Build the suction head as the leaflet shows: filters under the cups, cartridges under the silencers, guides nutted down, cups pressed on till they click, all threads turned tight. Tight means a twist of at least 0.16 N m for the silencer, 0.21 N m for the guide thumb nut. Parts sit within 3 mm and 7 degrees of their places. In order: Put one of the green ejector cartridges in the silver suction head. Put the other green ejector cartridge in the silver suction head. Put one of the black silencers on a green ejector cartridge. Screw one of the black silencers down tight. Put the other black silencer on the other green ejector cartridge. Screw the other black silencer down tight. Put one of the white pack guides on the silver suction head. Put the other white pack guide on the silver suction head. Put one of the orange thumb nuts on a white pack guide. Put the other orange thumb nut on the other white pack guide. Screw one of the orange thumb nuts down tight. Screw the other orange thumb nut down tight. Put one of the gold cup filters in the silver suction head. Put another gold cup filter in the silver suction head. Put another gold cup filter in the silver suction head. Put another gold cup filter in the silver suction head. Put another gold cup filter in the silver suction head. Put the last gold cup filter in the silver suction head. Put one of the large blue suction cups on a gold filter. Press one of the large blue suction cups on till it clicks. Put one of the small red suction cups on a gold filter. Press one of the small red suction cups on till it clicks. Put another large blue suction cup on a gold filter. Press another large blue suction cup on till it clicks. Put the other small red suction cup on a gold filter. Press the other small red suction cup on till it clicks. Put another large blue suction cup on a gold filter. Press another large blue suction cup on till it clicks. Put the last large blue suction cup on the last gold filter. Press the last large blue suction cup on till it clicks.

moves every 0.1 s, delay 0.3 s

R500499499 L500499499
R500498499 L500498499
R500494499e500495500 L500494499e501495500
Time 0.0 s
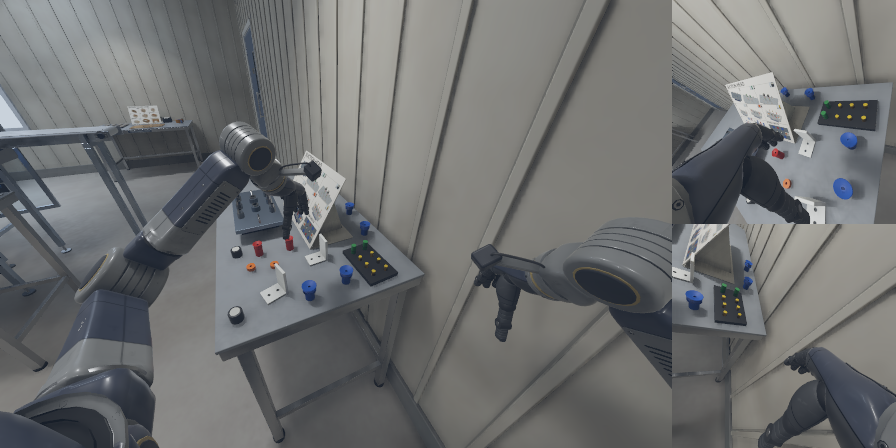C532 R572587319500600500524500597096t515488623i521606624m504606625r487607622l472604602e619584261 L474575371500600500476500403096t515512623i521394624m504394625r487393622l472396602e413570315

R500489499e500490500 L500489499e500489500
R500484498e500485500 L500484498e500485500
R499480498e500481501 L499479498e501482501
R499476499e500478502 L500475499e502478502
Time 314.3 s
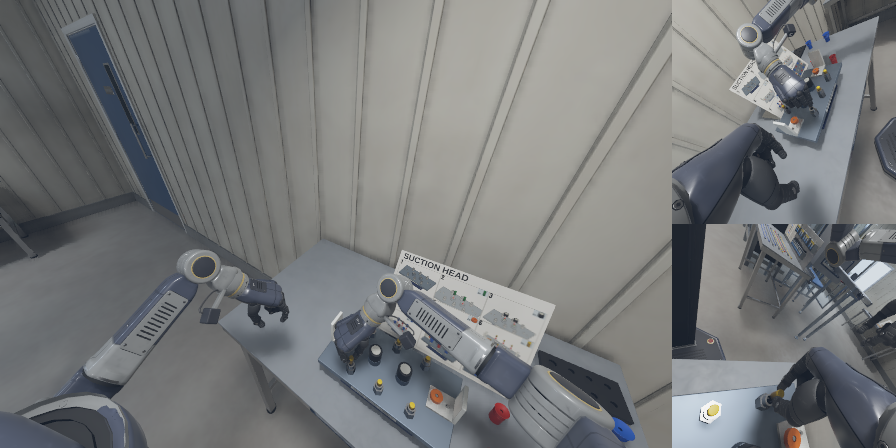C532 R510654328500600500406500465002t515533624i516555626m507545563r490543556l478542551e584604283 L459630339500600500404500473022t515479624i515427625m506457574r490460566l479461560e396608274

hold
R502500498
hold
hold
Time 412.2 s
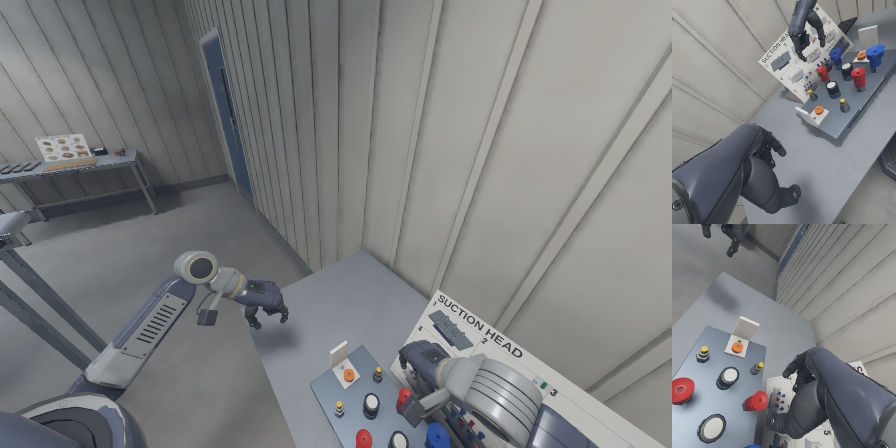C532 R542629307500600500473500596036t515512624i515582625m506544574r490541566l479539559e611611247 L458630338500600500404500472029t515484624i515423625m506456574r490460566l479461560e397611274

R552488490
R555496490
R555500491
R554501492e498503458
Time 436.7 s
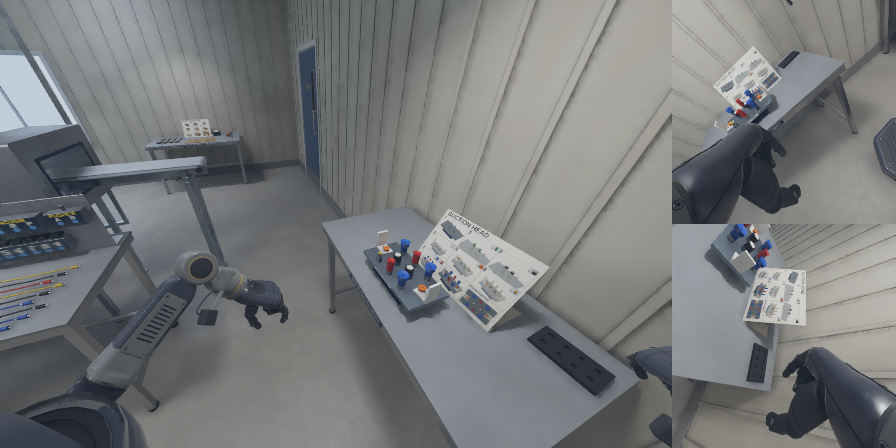C532 R639611292550586497507500600037t515512624i516582626m506544574r490540566l479539559e600627227 L458630338500600500404500472029t515484624i515423625m506456574r490460566l479461560e400611271

B491435553
B491434555
B491432557
B491431558
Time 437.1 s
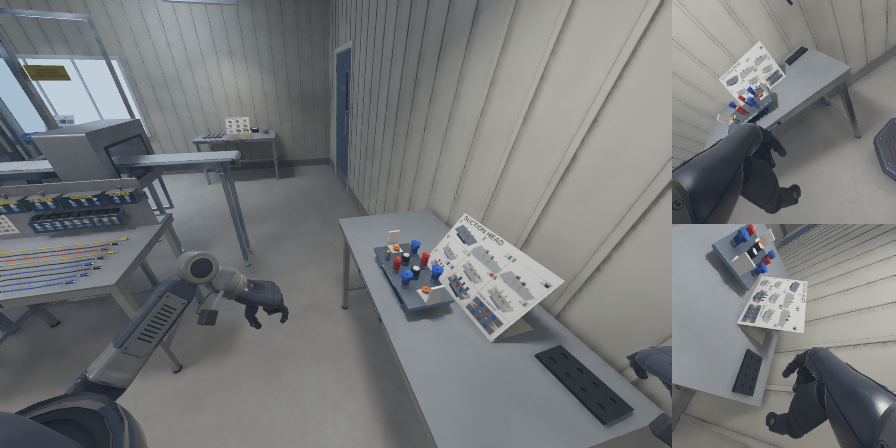C532 R639611292550586497507500600037t515512624i516582626m506544574r490540566l479539559e601627227 L458630338500600500404500472029t515484624i515423625m506456574r490460566l479461560e400611270

B491430558
B491430557
B491430557
B491431557
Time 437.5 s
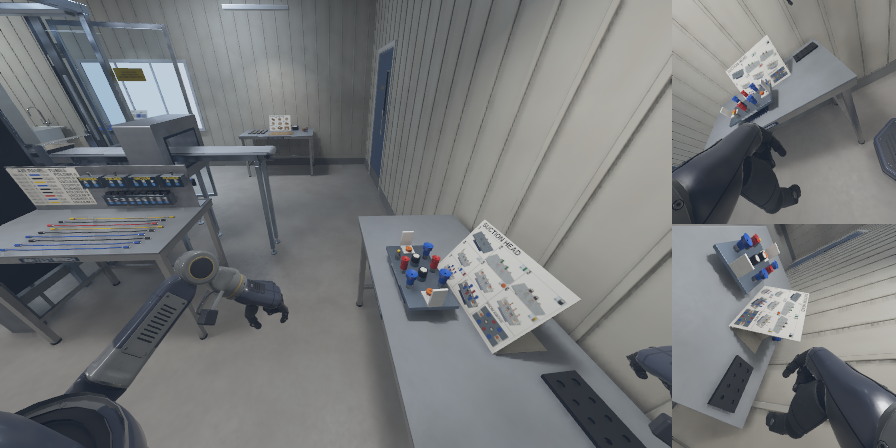C532 R639611292550586497507500600037t515512624i516582626m506544574r490540566l479539559e597627227 L458630339500600500404500472029t515484624i515423625m506456574r490460566l479461560e398611274

B491433556
B491434555
B491436554
B491438552
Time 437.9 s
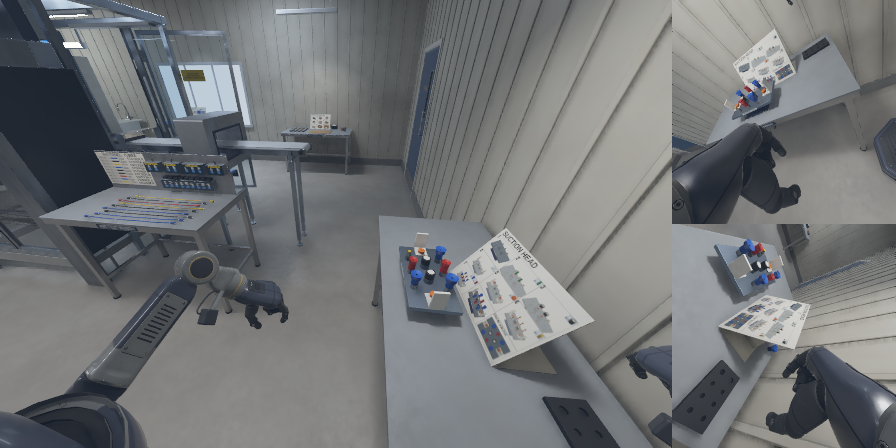C532 R639611292550587497507500600037t515512624i516582626m506544574r490540566l479539559e600627228 L458630339500600500404500472029t515484624i515423625m506456574r490460566l479461560e399611271

B492441549
B492444546
B492447544
B493451541
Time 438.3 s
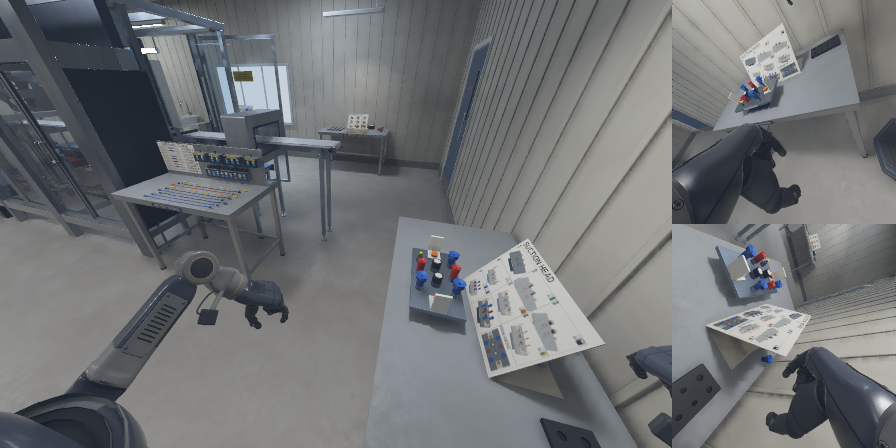C532 R639611292550587497507500600037t515512624i516582626m506544574r490540566l479539559e600627228 L458630339500600500404500472029t515484624i515423625m506456574r490460566l479461560e399611271

B494455537
B494459534
B494463530
B494468526
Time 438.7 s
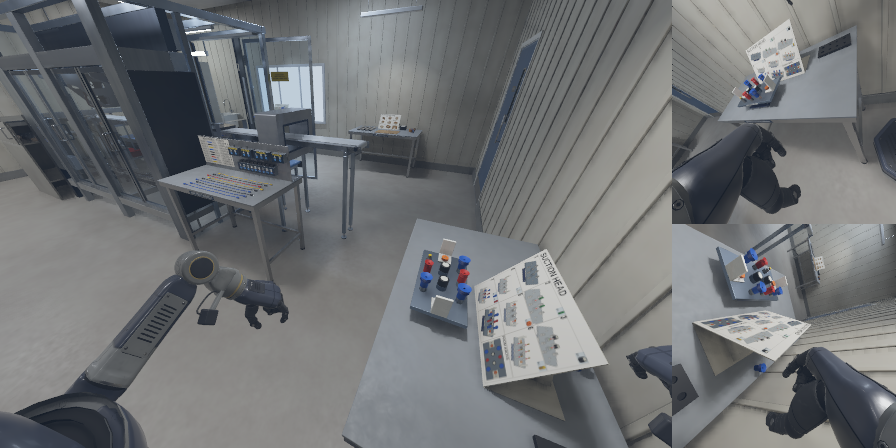C532 R639611292550587497507500600037t515512624i516582626m506544574r490540566l479539559e599627228 L458630339500600500404500472029t515484624i515423625m506456574r490460566l479461560e398611272

B495474522
B497479518
B498484514
B498489510
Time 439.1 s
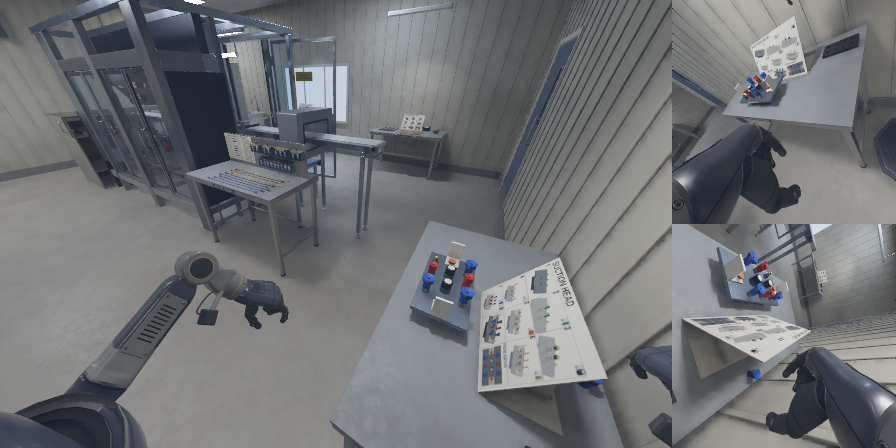C532 R639612292550587497507500600037t515512624i516582626m506544574r490540566l479539559e596627227 L458630338500600500404500472029t515484624i515423625m506456574r490460566l479461560e397611274

B498494505
hold
hold
hold
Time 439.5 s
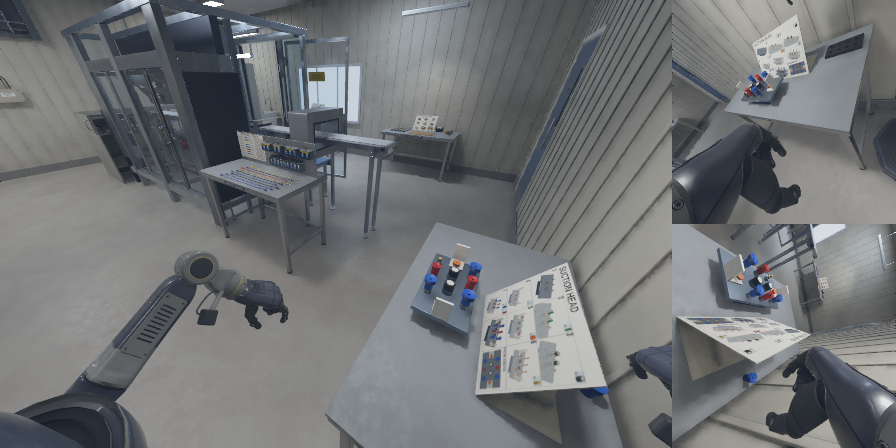C532 R639612292550587497507500600037t515512624i516582626m506544574r490540566l479539559e596627227 L458630338500600500404500472029t515484624i515423625m506456574r490460566l479461560e397611274

hold
hold
hold
hold
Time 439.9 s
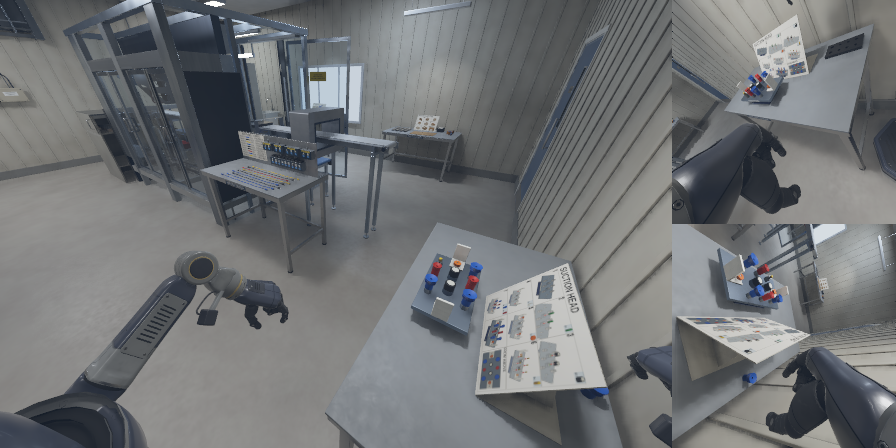C532 R639611292550586497507500600037t515512624i516582626m506544574r490540566l479539559e597627227 L458630338500600500404500472029t515484624i515423625m506456574r490460566l479461560e397611274

hold
hold
R503510496t500501500i500499500
R508522492
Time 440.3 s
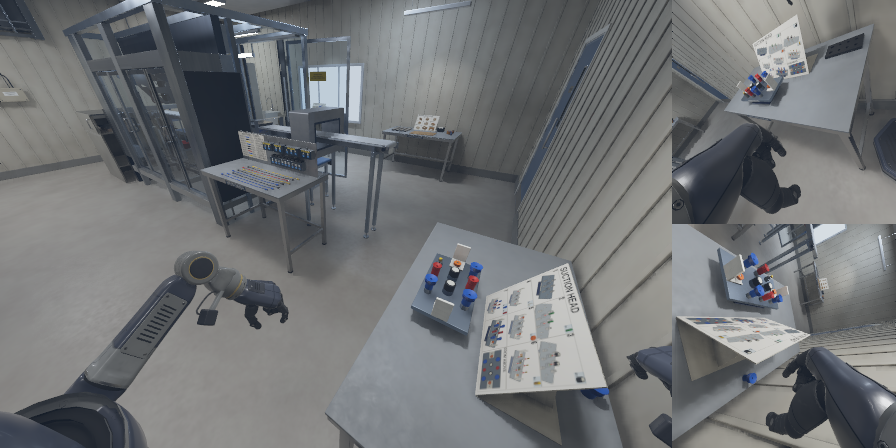C532 R639611292550587497507500600037t515512624i516582626m506544574r490540566l479539559e597627227 L458630338500600500404500472029t515484624i515423625m506456574r490460566l479461560e397611274

R513532488
R515538486
R516542485
R516542485
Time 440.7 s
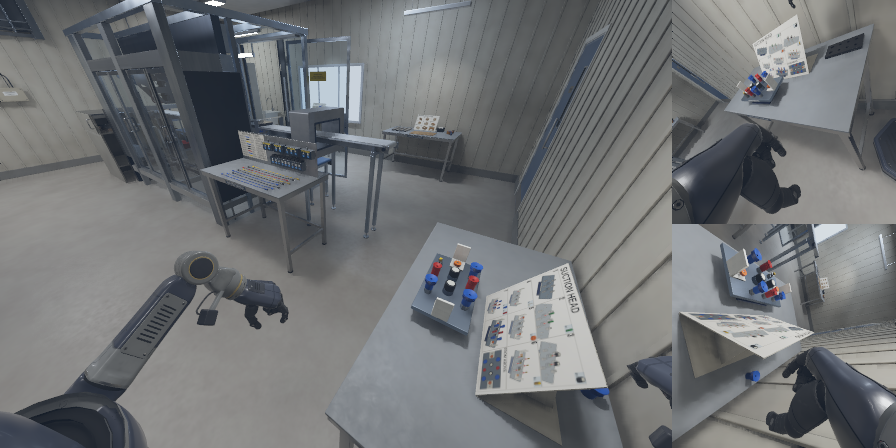C532 R643620289550587497507500600036t515512624i516582626m506544574r490540566l479539559e589632224 L458630338500600500404500472029t515484624i515423625m506456574r490460566l479461560e397611274

R515543487
R513544490500500499500
R511545493
R509545497
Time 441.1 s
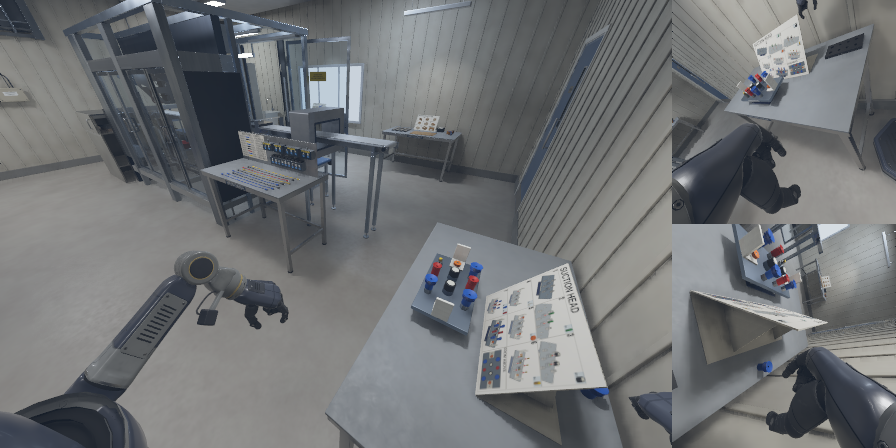C532 R650639284550587497507500600035t515513624i516582626m506544574r490540566l479539559e576637222 L458630338500600500404500472029t515484624i515423625m506456574r490460566l479461560e397611274

R508545503
R509543510
R514534520e513497499
R520524529e529494500
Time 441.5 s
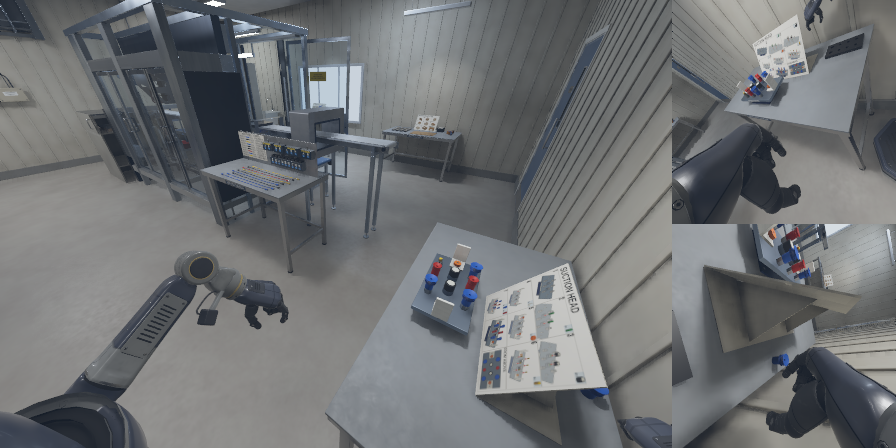C532 R654660283550586496507500600035t515513624i516582626m506544574r490540566l479539559e567639222 L458630338500600500404500472029t515484624i515423625m506456574r490460566l479461560e397611274

R525513534e539490505
R527504538e543486511
R527499539e542482517
R526497539e540480522
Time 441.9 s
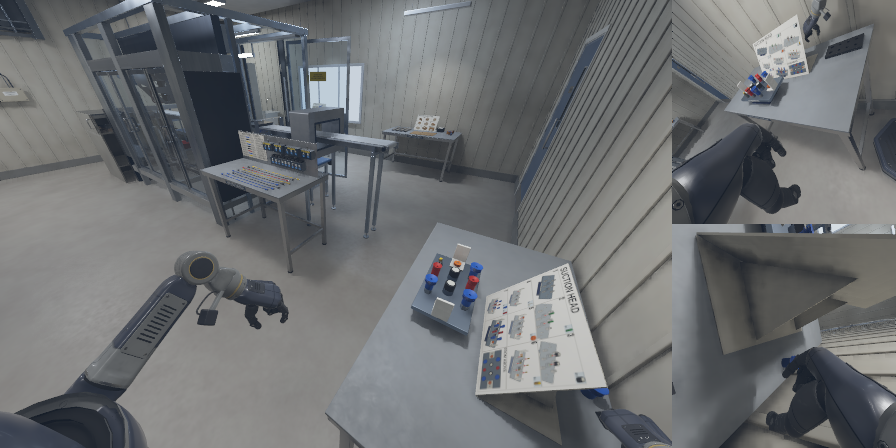C532 R662671295550586496507500600035t515513624i516582626m506544574r490540566l479539559e578636223 L458630338500600500404500472029t515484624i515423625m506456574r490460566l479461560e397611274

R526496540e538477526
R526496539
R522497533
R516497524
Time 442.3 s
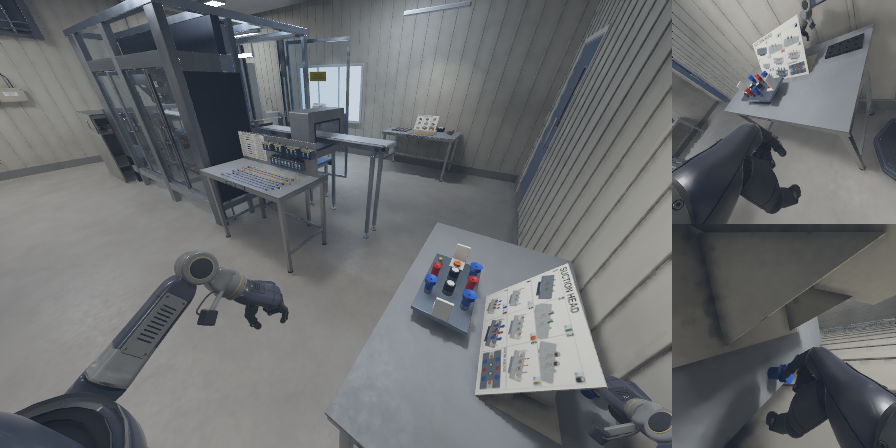C532 R674672312550586496507501600035t515513624i516582626m506544574r490540566l479539559e596628232 L458630338500600500404500472029t515484624i515423625m506456574r490460566l479461560e397611274

R508496513
hold
hold
hold
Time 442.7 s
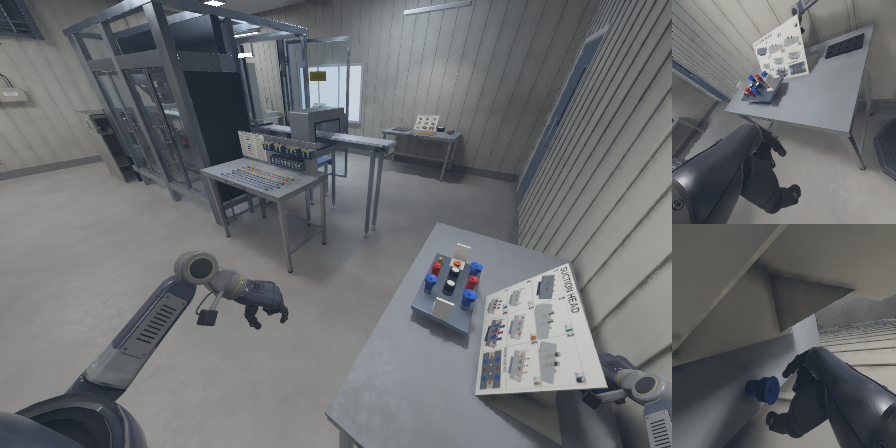C532 R682672322550586496507500600035t515513624i516582626m506544574r490540566l479539559e604620242 L458630338500600500404500472029t515484624i515423625m506456574r490460566l479461560e397611273

R499513499500501500500t500504500i500496500
R499525499i500495500
R499518500t500504500i500495500
R500504500t500504500i500495500
